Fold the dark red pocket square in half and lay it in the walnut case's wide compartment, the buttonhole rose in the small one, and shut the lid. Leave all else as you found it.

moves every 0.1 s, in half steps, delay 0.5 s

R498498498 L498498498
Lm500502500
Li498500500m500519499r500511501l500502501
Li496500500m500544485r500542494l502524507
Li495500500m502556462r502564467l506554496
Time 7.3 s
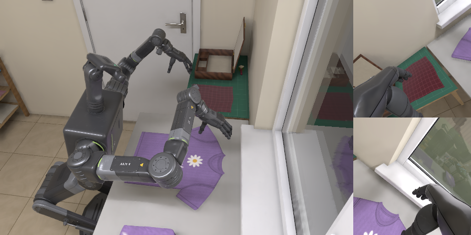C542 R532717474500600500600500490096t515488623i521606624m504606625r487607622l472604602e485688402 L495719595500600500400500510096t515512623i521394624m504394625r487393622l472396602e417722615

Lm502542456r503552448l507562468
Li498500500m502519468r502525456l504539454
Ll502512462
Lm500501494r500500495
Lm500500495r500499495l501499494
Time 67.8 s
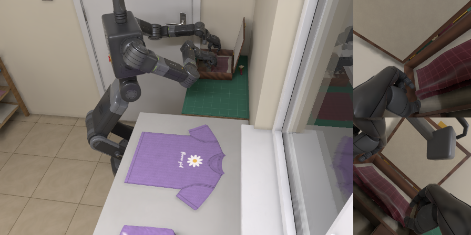C542 R548754662531595502595469505013t515527624i515566625m507543574r490540566l479539559e507718580 L555753711502597524401504490018t515476625i516430626m506456574r490460566l479461559e454716714

hold
R501486474504498504500 L508472485500496496500
R502476448509498507500 L517444470501494492500
R508470428513498510500 L527420457499492490500
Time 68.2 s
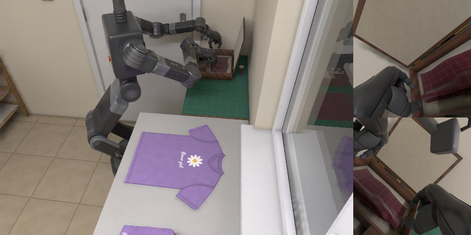C542 R548748660531595502595469505013t515527624i515566625m507543574r490540566l479539559e509716578 L556746708501597525401504490018t515476625i516430626m506456574r490460566l479461559e456714714

R512474425515498510500e516502415 L529412453499490488500
R520482430515498508500e512500415 L535406454500488486500
R527492439517498508500e505500420 L539408458500490484500
R536500450517498506500 L540408462500490484500
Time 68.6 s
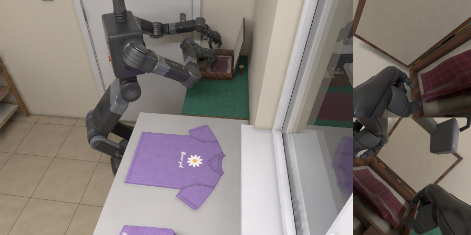C542 R547747659530595503595470505013t515527624i515566625m507543574r490540566l479539559e510716576 L557745708502597524401505489018t515476625i516430626m506456574r490460566l479461559e457713713

R542508452517498506500 L540406464500490484500
R543512455517500506500 L542406464500490484500
R545510455518500504500 L542408466500490484500
R545512455518500504500 L542406464500490484500
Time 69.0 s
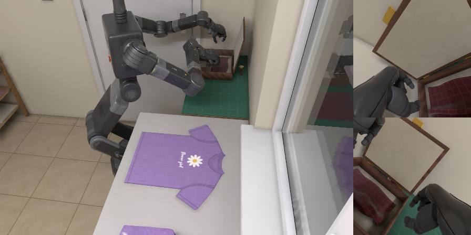C542 R550742644524596513597475504013t515527624i515566625m507543574r490540566l479539559e513717559 L563727699509597524403513482018t515476625i516430626m506456574r490460566l479461559e466709709

R545512457520500504500 L542408464500492484500
R550518463520500504500e493494459 L548422467500492484500
R561526473520500504500e495494473 L556438470502492486500
R566536487518500504500e498500496 L559466474
